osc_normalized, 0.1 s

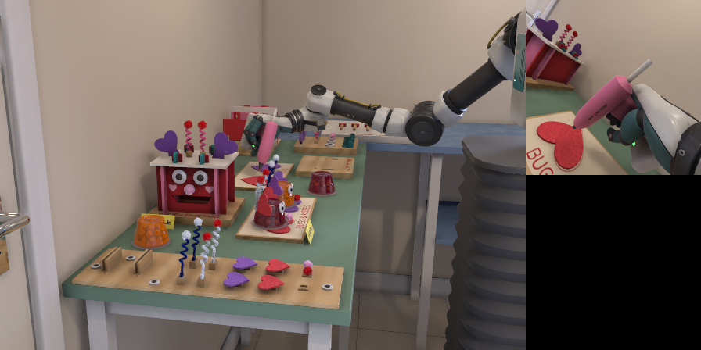R 692 -286 93, 57 37 -73, 63 38 68, 0, tips 5 21 123, 20 32 97, 6 35 98, -8 23 74, -18 32 95. Base. Camera 353 1205 434, 19 -95 -27, -98 -20 0

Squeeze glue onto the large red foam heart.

[0.000, 0.000, 0.000, 0.000, 0.000, 0.000, 0.99, 0.000, 0.000, 0.000, -0.006, -0.003, -0.003, 0.000, 0.000, 0.000, 0.000, 0.000, 0.000, 0.000, 0.000, 0.000, 0.000, 0.000, 0.000]
